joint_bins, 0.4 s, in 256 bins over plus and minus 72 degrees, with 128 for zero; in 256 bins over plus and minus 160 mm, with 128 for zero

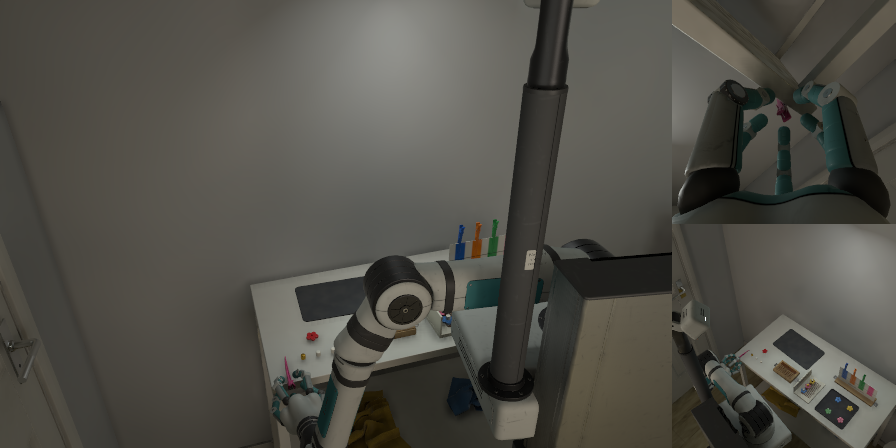R joints -95 79 85 -98 79 87, 254 568 807, 95 27 -14, -24 95 22, 45, tips 0 -31 146, 30 -9 147, 18 24 147, -18 25 147, -29 -9 147. Torso joints 727. Base. Camera -689 489 1733, 89 -4 -46, -7 -100 -4

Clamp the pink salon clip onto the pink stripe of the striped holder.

128 128 128 128 128 128 34 128 138 128 119 131 128 123 122 128 134 119 128 136 131 128 128 128 128 128
